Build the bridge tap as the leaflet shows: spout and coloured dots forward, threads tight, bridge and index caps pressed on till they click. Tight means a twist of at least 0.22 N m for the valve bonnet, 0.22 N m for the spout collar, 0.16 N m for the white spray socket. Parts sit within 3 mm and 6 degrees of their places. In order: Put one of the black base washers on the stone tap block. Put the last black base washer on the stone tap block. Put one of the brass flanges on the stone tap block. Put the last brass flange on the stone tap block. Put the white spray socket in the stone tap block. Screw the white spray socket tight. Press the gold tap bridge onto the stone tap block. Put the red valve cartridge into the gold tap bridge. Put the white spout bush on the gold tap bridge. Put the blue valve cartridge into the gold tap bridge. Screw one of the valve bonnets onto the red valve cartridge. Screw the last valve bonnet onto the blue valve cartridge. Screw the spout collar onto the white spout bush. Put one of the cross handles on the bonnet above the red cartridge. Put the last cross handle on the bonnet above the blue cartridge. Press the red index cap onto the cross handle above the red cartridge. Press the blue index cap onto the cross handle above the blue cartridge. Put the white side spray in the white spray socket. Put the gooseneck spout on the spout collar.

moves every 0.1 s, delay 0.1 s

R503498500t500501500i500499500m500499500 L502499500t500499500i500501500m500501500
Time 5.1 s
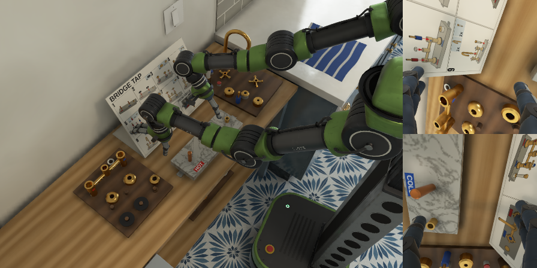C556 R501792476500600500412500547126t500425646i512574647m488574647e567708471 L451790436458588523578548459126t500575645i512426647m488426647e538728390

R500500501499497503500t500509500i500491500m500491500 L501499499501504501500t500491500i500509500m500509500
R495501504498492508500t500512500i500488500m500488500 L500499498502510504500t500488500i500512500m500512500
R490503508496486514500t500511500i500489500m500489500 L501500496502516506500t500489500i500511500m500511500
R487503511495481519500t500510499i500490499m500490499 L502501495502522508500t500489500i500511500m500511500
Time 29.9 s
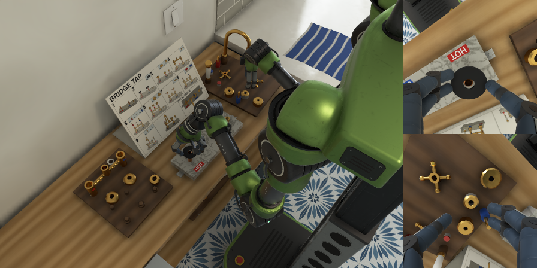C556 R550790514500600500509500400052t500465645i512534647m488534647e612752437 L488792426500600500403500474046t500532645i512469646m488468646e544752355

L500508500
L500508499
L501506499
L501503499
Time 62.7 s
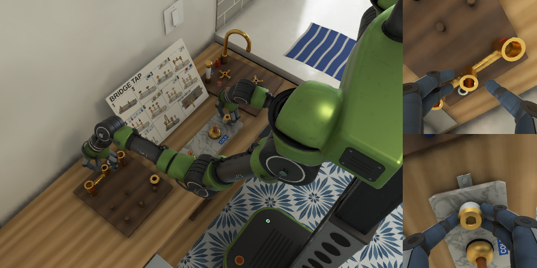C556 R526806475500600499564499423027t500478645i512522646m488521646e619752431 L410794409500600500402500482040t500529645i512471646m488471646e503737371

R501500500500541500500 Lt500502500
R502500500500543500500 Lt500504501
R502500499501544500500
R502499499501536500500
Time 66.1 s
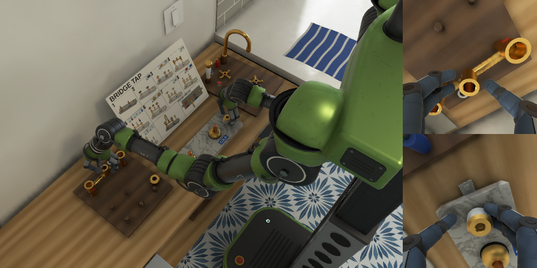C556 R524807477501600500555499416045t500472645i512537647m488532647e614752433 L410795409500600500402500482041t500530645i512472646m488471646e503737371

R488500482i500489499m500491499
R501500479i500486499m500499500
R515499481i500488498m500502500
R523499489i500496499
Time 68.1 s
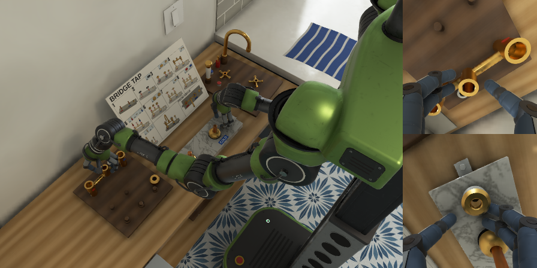C556 R522807471500600500555500416037t500472646i512525646m488525646e615752432 L409795410500600500402500482041t500530645i512472646m488471646e503737370

R526499501i500501501
R526500509i500503501
R528501512
R524501514t500508499
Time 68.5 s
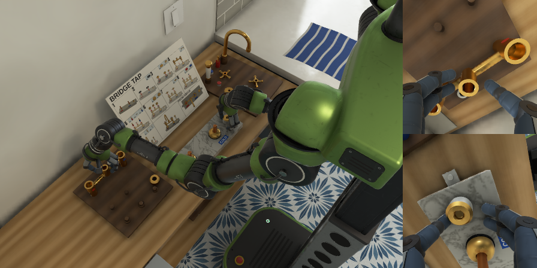C556 R529806473499600500555501417047t500463647i512526647m488527646e622752430 L410795409500600500402500482041t500530645i512472646m488471646e503737370

R515501518t500511498
R500500519t500511498
R486499518t500505499
R478500510t500499500
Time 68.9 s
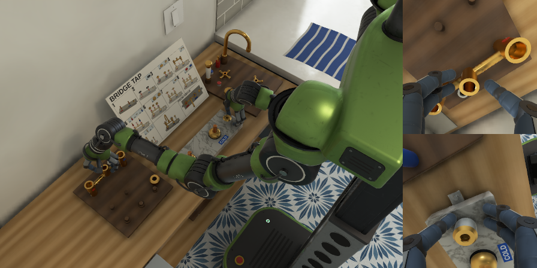C556 R531807479500600500555500416035t500474645i512527647m488527646e621752430 L410795409500600500402500482041t500530645i512472646m488471646e503737370

R476500499
R475499491
R474499489m500489500
R478499487i500496499m500488499
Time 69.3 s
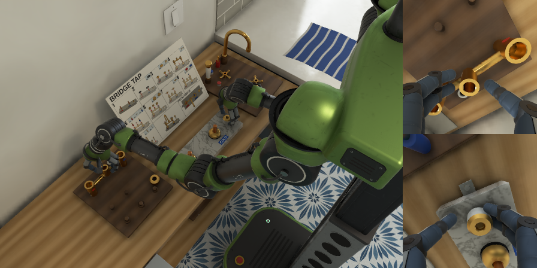C556 R525807478501600500555499416045t500472645i512534648m488534647e614752433 L410795409500600500402500482041t500530645i512472646m488471646e503737371

R487500482i500489498m500491499
R501500479i500486498m500498500
R515499481i500488498m500502500
R524499489i500496499
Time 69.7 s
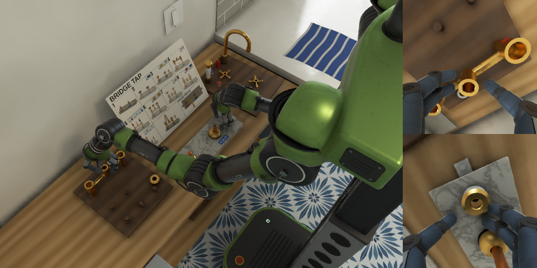C556 R521807471500600500555500416036t500472645i512526646m488525646e615752432 L409795410500600500402500482041t500530645i512472646m488471646e503737370

R526499500i500501500
R526499508i500503501
R528501512
R525501514t500508499
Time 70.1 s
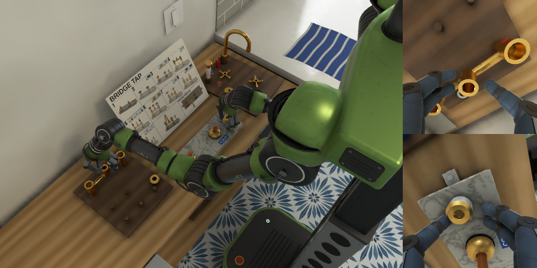C556 R529806472499600500555500417047t500463646i512526646m488527646e622752430 L410795409500600500402500482041t500530645i512472646m488471646e503737370

R515501518t500511499
R500500520t500511499
R486500519t500505499
R478500510t500499500
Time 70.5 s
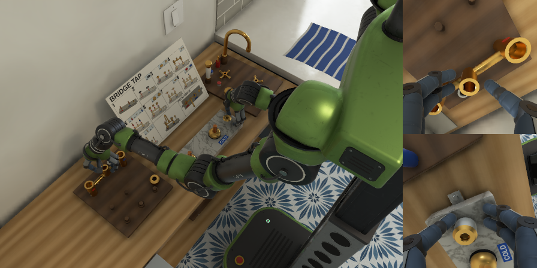C556 R531807479500600500555500416036t500474645i512527647m488527646e621752430 L410795409500600500402500482041t500530645i512472646m488471646e503737370

R476500498
R475499491
R474499489m500490499
R478499487m500489499
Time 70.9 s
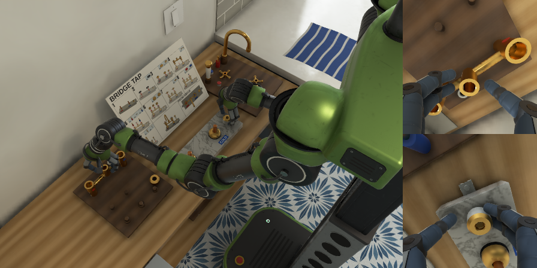C556 R525807478501600500555499416045t500472645i512534647m488534647e614752433 L410795409500600500402500482041t500530645i512472646m488471646e503737371

R487499482i500489499m500491499
R501500479500500501500i500486498m500498500
R515500481i500488498m500501500
R524499489i500496499
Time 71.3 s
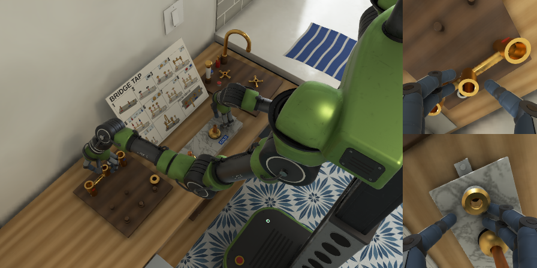C556 R521807471500600500555500416037t500472645i512526646m488525646e615752432 L409795410500600500402500482041t500530645i512472646m488471646e503737370

R526499500i500501500m500502500
R526499508
R528501512i500503500
R526501509t500508499
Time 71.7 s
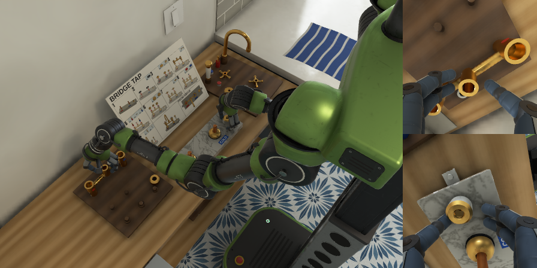C556 R528806472499600500555500417046t500463646i512526646m488527646e622752430 L410795409500600500402500482041t500530645i512472646m488471646e503737370

R518501504t500511498
Rt500512498
Rt500511498
Rt500511498
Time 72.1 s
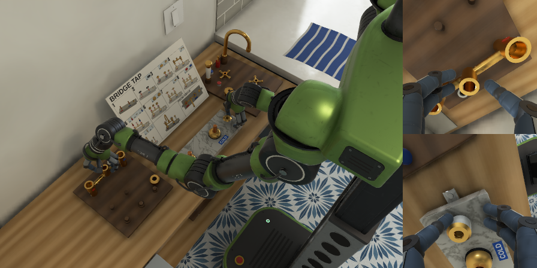C556 R534807474500600500555500416042t500468646i512527646m488527646e625752429 L410795410500600500402500482041t500530645i512472646m488471646e503737370

hold
R500500503t500511498
R498500512
R493499517
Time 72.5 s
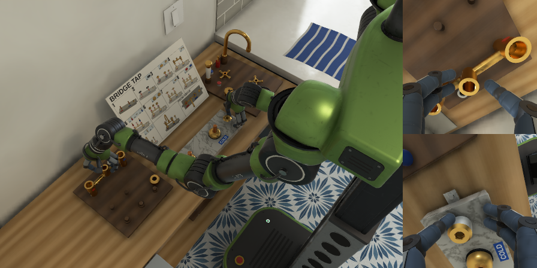C556 R533807475500600500555500416035t500475645i512527646m488527646e624752429 L410795410500600500402500482041t500530645i512472646m488471646e503737370

R484499517
R478499509t500496501
R477500499t500493501
R475499491t500493502i500500501
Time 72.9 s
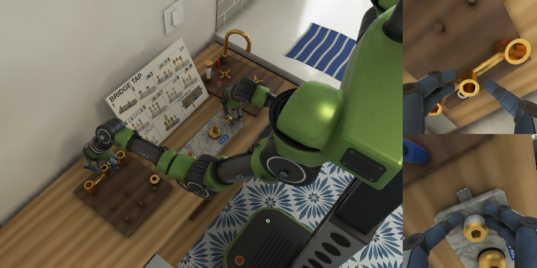C556 R528807479501600499555499417039t500476645i512527646m488536647e617752432 L410795409500600500402500482041t500530645i512472646m488471646e503737370

R473499489m500490499
R476498485m500488499
R482498479t500499500i500494499m500487498
R498499478i500487498m500495499
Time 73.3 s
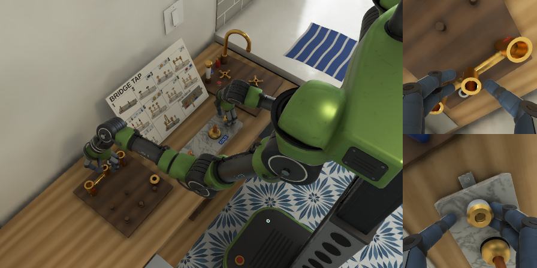C556 R522807476500600499555499417044t500472646i512537648m488528647e612752433 L411795410500600500402500482041t500530645i512471646m488471646e503737371

R513499480i500488498m500501500
R524499489i500496500
R527499501i500501500
R527499509
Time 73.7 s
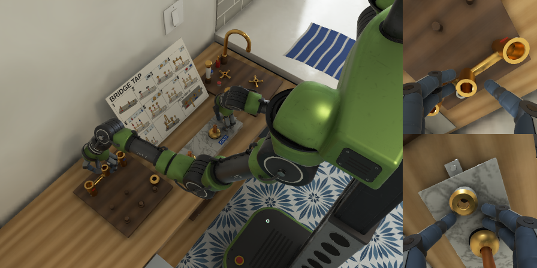C556 R525807470500600500555500417037t500471646i512525646m488526646e619752431 L409795409500600500402500482041t500530645i512471646m488471646e503737370

R528501512m500501500
R527502516t500506499
R517502520t500511498
R502500521t500512498
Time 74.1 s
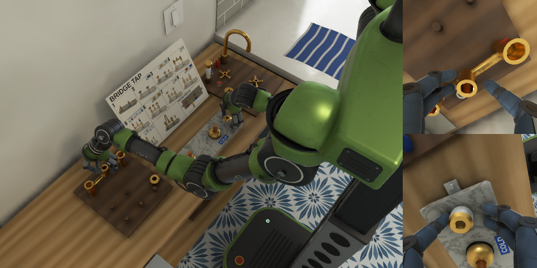C556 R533807475500600499555500417041t500469646i512527646m488527646e624752429 L410795410500600500402500482041t500530645i512471646m488471646e503737370

R487499519t500506499
R478500510t500500501
R476500498t500498501
R474499490
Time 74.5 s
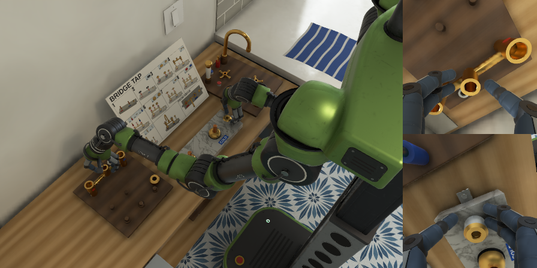C556 R528807479501600499555499417042t500473646i512527646m488536647e617752432 L410795410500600500402500482041t500530645i512471646m488471646e503737371

R473498488t500499500m500490499
R476498486t500502500i500498500m500496499
R484498480t500508498i500488498m500495499
R497499482t500514496i500480496m500495498
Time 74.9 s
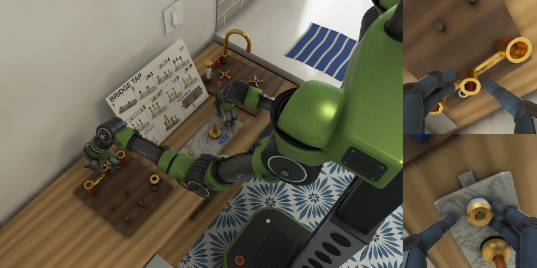C556 R521807474500600500555500417041t500475645i512535647m488530646e612752433 L410795410500600500402500482041t500530645i512471646m488471646e503737371

R509499492t500515495i500480496m500491498
R517499502t500492501i500500501m500498500
R520499509t500487503i500505502
R518500510i500506501
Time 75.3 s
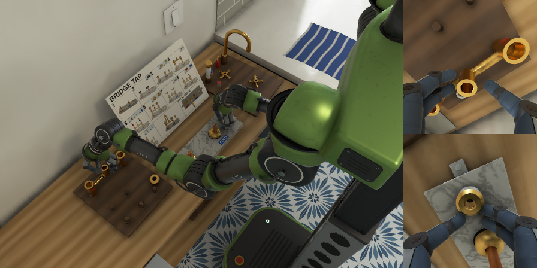C556 R523807473500600500555500416027t500481643i512524646m488525645e616752432 L409795409500600501402500482041t500530645i512471646m488471646e503737370

Rm500502501
R504500502i500501500
hold
hold
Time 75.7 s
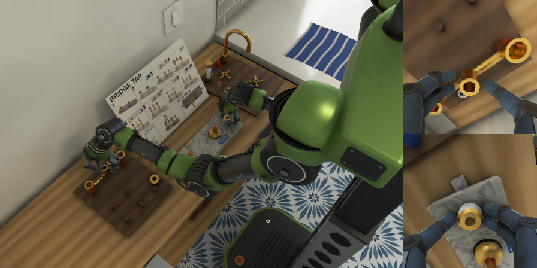C556 R527807475500600500555500416039t500472645i512528647m488528647e618752431 L410795410500600500402500482041t500530645i512471646m488471646e503737370

hold
Rt500505500i500495500m500495500
hold
Ri500495500m500495500
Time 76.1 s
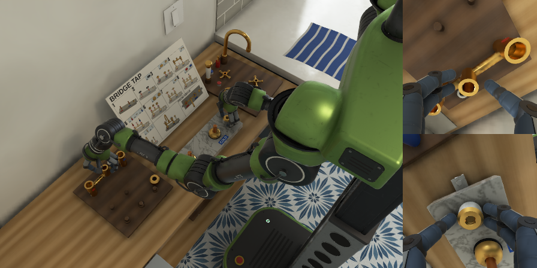C556 R526807475500600500555500416035t500474645i512526647m488526647e618752431 L410795409500600500402500482041t500530645i512471646m488471646e503737370

Rt500499500i500495500m500495500
Rt500499500i500499500m500495500
Rm500495500
Rt500505499i500496499m500497499
Rt500514496i500489497m500491497
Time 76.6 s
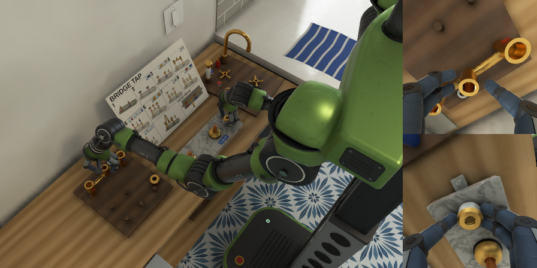C556 R526807475500600500555500416030t500475645i512523647m488520647e618752431 L410795409500600500402500482041t500530645i512471646m488471646e503737370

Rt500518494i500486495m500488495
hold
R501499500500508500500i500486495m500487495
R501499500500522500500m500487496
R501499500500535500500i500486496
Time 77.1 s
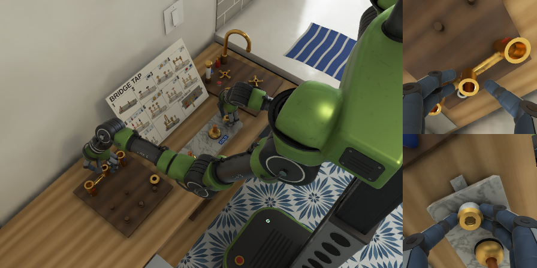C556 R526807475500600499542499409027t500477645i512521646m488520646e617752432 L410795409500600500402500482041t500530645i512471646m488471646e503737370

R502499500500543500500t500518493i500485495m500486495
R502499500500537500500t500520492i500483494m500484494
R501499500501523500500t500523491i500482494m500483494
Ri500483494m500481493
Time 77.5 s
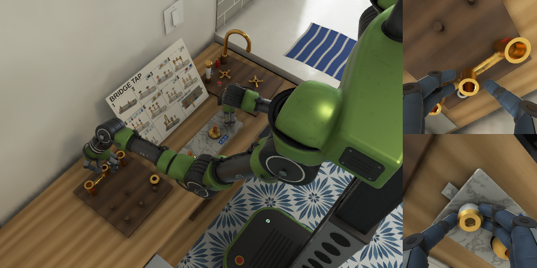C556 R527807475500600499507499400026t500477645i512520646m488520646e612752433 L410795410500600500402500482041t500530645i512471646m488471646e503737370

hold
R499499499500502500500
hold
hold
R499498499t500512496i500492498m500490497 Lt500495500i500504500m500505500
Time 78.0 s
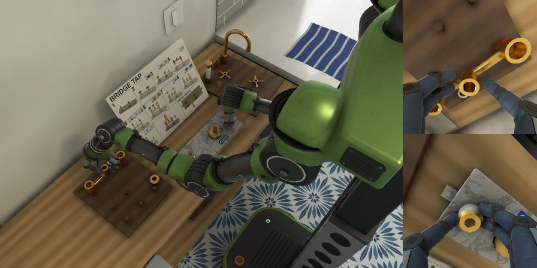C556 R527807475500600500505500400026t500477645i512520646m488520646e611752433 L410795410500600500402500482041t500530645i512471646m488471646e503737370

R499497499t500499500i500499500m500499500
R499496499t500499500i500501500m500501500 Lt500495500i500504500
R500494499t500498500i500502500m500503500 Lt500495500i500504500m500505500
R500485500t500497500i500503500m500504500 Lt500495500i500504500m500504500
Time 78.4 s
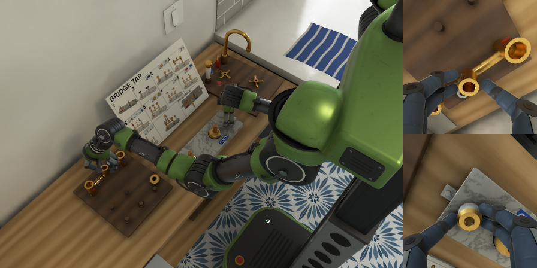C556 R527806475500600500504500400031t500474645i512522647m488522647e611752433 L410795409500600500402500482031t500524645i512476646m488476646e503737370

R501476502t500493500i500508500m500509500 Lt500495500i500504500m500504500
R504469512501500499500t500493500i500509500 Lt500495500i500504500m500504500
R507467525501501498500t500497500i500506500 Lt500495500i500504500m500504500
R510472542503501497500i500503500 Lt500501500i500504500m500505500
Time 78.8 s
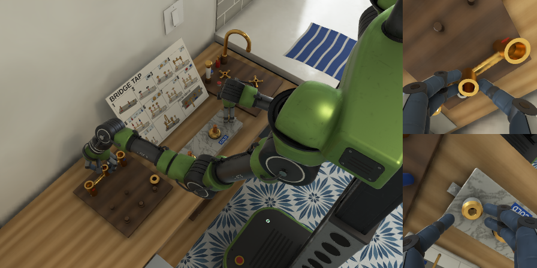C556 R527797478501600501504501400046t500468645i512530647m488530647e609752434 L410795409500600501402500482022t500520646i512480646m488480647e503737370

R512479554503501497500 L501498500t500501500i500504500m500499500
R512484561504501496500 L501490500i500504501m500499500
R509486563504501496500 L501481500t500498499i500499500m500502499
R503487564505501496500 L503471501t500488496i500508497m500510497
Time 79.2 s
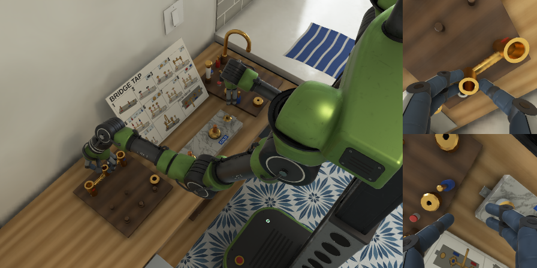C556 R531790498505600504503504400045t500468645i512531647m488531647e604751439 L410793409500600501402500482023t500521646i512482647m488480647e503737370

R497488564504501497500 L508467502t500481492i500513494m500516495
R491488563504501497500 L525472508t500481491i500515494m500516494
R486489562504501498500 L544480514500501499500t500484492i500513495m500514495
R483490562504500498500 L558485519t500507506i500497504m500497504
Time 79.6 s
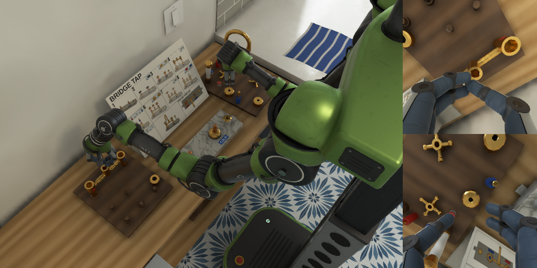C556 R527786524510599509501508400045t500468645i512531647m488531647e593747449 L419783413500600501402500482000t500502638i512495642m488495642e508740370

R485491554503500498500 L555489519i500496505m500496505
R491494533 L536493512t500507507i500497504m500497504
R496497514 Lt500501502i500502501m500502501
L504499500t500497501i500505500m500505500
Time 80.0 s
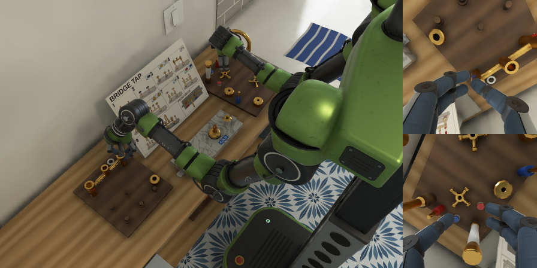C556 R524784535511599510502510401045t500468645i512531647m488531647e585743458 L431780417500600500401500483001t500510645i512492647m488491647e516744369

Lt500496500i500503500m500503500
R500499499500500500500i500499500m500499500 Lt500489495i500508496m500508496
R499500504t500504500i500495500m500495500 L496500497t500494496i500503497m500504497
R497500513501500500500 L487501494t500508499i500491500m500491500
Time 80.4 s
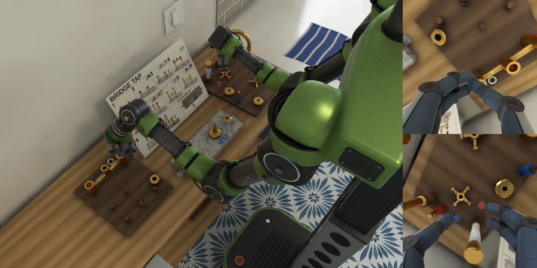C556 R524785536511599510502510401042t500470645i512529647m488529647e585742458 L430781416500600501401501483000t500505643i512496645m488496645e516743369

R493501525502500499500t500501500i500499500m500499500 L475502490500499500500t500522502i500480502m500481502
R489502536502501499500t500508498i500493498m500493498 L464503486t500524503i500480502m500480502
R486503542502501498500t500500501i500499500m500499500 L457505484500499501500t500518502i500482501m500482501
R485505544502501499500t500507499i500494499m500494499 L455507483500499501500t500509500
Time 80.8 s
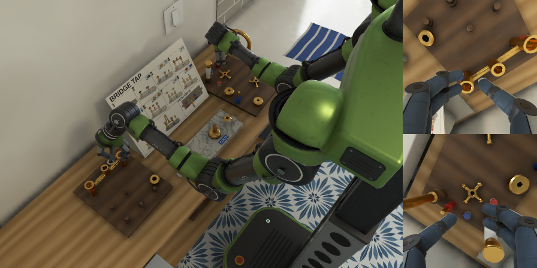C556 R520786549513598512501512401033t500474645i512524646m488524646e579737465 L417782412501600500402501482036t500528646i512475647m488475647e509740370

R488510534502500499500t500498501i500502501m500502501 L465511486
R495515520 L480515491
R499514507 L493515495
R501508501 L500509498
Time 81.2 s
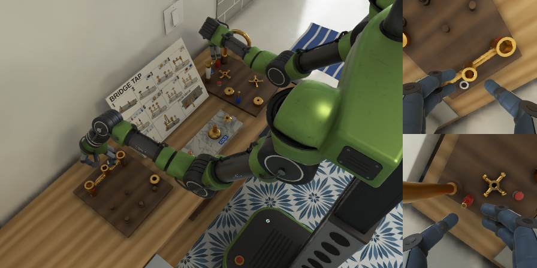C556 R517791556514598513501513401035t500473645i512525647m488526647e573731472 L410787409500600500402500481042t500530645i512471647m488471647e503737370

hold
hold
hold
L501500500
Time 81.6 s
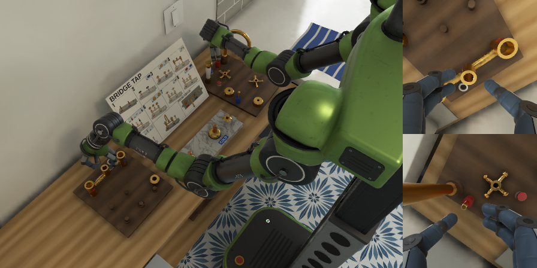C556 R517791556514598514501514401036t500473645i512526647m488526647e573731472 L410788409500600500402500481042t500530645i512471647m488471647e503737370

L501503500500499500500
L501507500499499500500
R502499499 L501512499
L501515500
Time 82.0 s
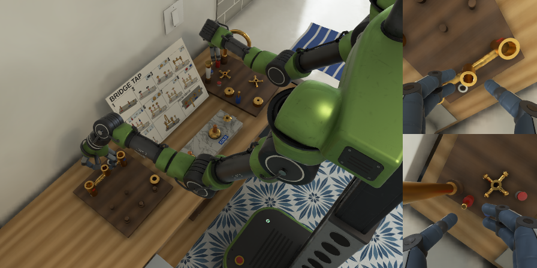C556 R517791556514598514501514401036t500473645i512526647m488526647e573731472 L410790409500600500402500480042t500530645i512471647m488471647e503737371

L502515499
L501513499
L501508499
hold
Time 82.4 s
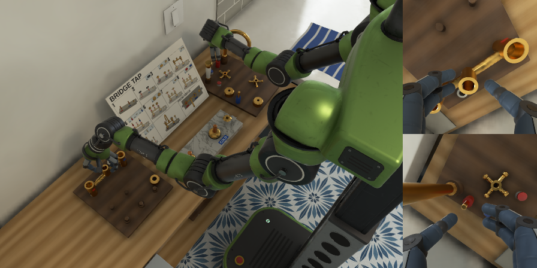C556 R517791556514598514501514401036t500473645i512526647m488526647e573731472 L410795409500600499402500480042t500530645i512471647m488471647e503737371

hold
hold
Lt500496500i500505500m500505500
Lt500495500m500506500
Lt500495500i500506500
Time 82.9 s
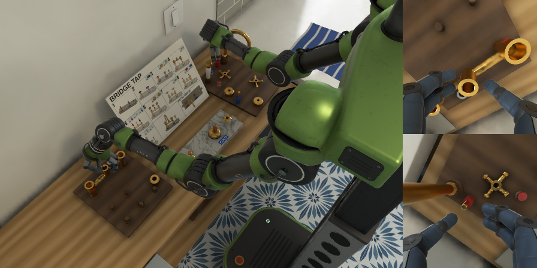C556 R517791556514598514501514401036t500473645i512526647m488526647e573731472 L410795409500600499402500480034t500527645i512475647m488475647e503737371

Lt500495500i500506500m500506500
Lt500495500i500505500m500506500
Lt500495500i500506500m500506500
Lt500495500i500506500m500506500
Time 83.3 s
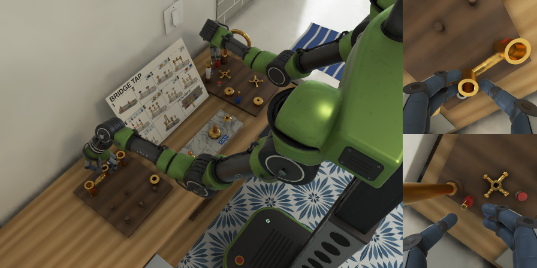C556 R517791556514598514501514401036t500473645i512526647m488526647e573731472 L410795409500600499402500480023t500521645i512481647m488480647e503737371

Lt500495500i500506500m500501499
Lt500499500i500501500m500502499
Lt500489495i500509496m500511496
Lt500479490i500517493m500520493
Lt500479490i500518493
L501497500i500517493m500519493
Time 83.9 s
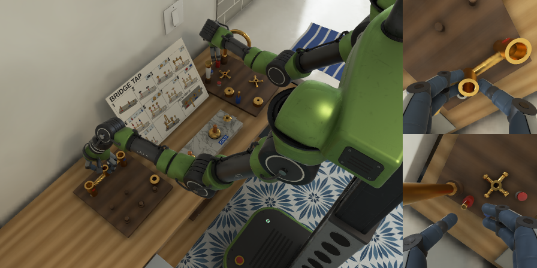C556 R517791556514598514501514401036t500473645i512526647m488526647e573731472 L410796409500600499402500480018t500518644i512484646m488482647e503737371

L501489500
L501480500
L503469501t500477489i500519492m500521491
L510465503t500475488i500521491m500523490
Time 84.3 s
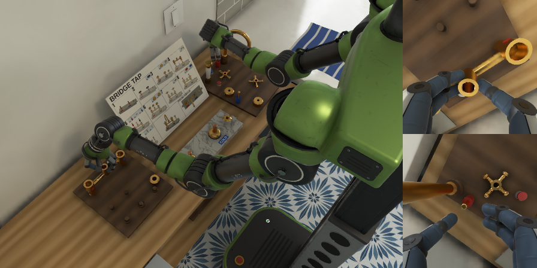C556 R517791556514598514501514401036t500473645i512526647m488526647e573731472 L410789410500600499402500480017t500518644i512484646m488482647e503737371

L528467509t500472485i500523489m500526488
L546475516500501499500
L558482520
L562486522t500473486
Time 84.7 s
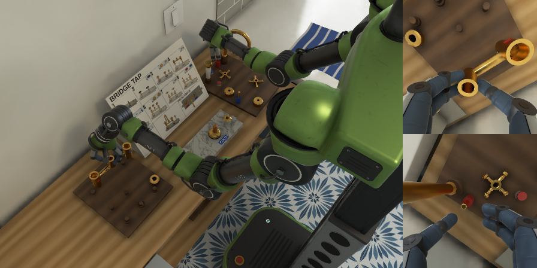C556 R517791556514598514501514401036t500473645i512526647m488526647e574731472 L423782414500600500402500481017t500517644i512484646m488482647e511741370

L563487523500500499500
L563487523
L563487523500500498500
L564487522
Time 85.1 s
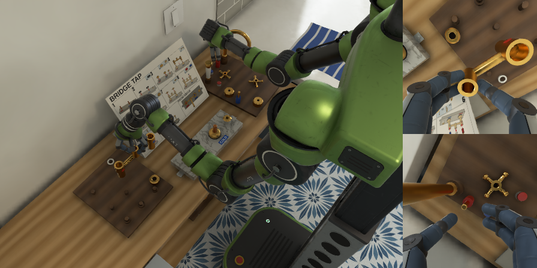C556 R517791556514598514501514401036t500473645i512526647m488526647e573731472 L447778423501600500402501481017t500517644i512484646m488482647e523746369

L564487522
L564487522
L563487523500501499500
L563488523501501498500
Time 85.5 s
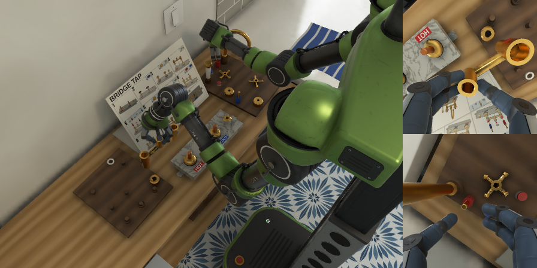C556 R517791556514598514501514401036t500473645i512526647m488526647e573731472 L469774431502600500402502482017t500517644i512484646m488482647e532748368

L563488523
L563488522500500498500
L562488522
L559489521
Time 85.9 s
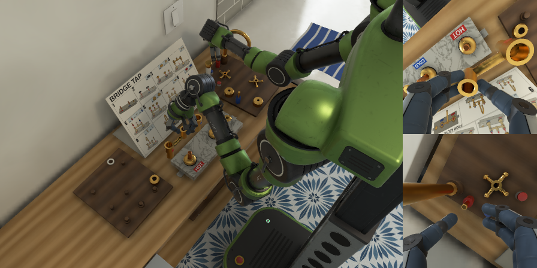C556 R517791556514598514501514401036t500473645i512526647m488526647e573731472 L491771439503600500402503482017t500517644i512484646m488482647e538749369

L544500515
L527510509
L512512503500500499500
hold
